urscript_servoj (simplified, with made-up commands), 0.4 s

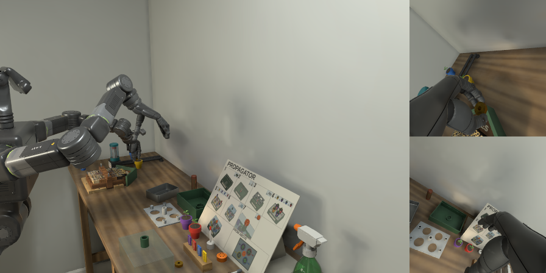R joints 108 34 -70 91 -105 96 -132, 525 -140 382, 0 0 -100, 100 10 0, 96, tips 15 -12 123, 21 106 124, 4 106 125, -13 107 122, -28 104 102. L joints 91 61 -93 99 52 -94 101, 507 416 127, 1 1 -100, -46 -89 -1, 19, tips 15 -28 125, 25 -62 126, 6 -63 125, -10 -42 56, -22 -41 51. Torso joints 313. Base. Camera 364 -1448 713, 27 93 -25, 96 -28 -1
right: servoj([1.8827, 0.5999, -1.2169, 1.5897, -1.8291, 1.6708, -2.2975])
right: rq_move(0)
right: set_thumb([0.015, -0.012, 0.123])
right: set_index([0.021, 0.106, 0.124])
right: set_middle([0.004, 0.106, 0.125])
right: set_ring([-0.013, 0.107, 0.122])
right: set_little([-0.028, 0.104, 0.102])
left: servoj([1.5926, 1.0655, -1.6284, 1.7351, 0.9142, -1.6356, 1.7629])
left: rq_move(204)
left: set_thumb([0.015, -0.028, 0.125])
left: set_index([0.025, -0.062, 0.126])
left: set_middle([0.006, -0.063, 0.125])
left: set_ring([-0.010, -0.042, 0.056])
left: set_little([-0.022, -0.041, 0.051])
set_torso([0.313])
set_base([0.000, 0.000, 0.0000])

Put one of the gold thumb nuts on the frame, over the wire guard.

right: servoj([1.8801, 0.6006, -1.2182, 1.5908, -1.8315, 1.6679, -2.2970])
left: servoj([1.5654, 1.3284, -1.5870, 1.9898, 0.9796, -1.8635, 2.0522])
left: rq_move(244)
left: set_thumb([0.017, -0.047, 0.119])
left: set_index([0.023, -0.052, 0.123])
left: set_middle([0.006, -0.055, 0.122])
left: set_ring([-0.011, -0.042, 0.056])
left: set_little([-0.021, -0.041, 0.052])
set_torso([0.314])
set_base([0.000, 0.000, -0.0001])
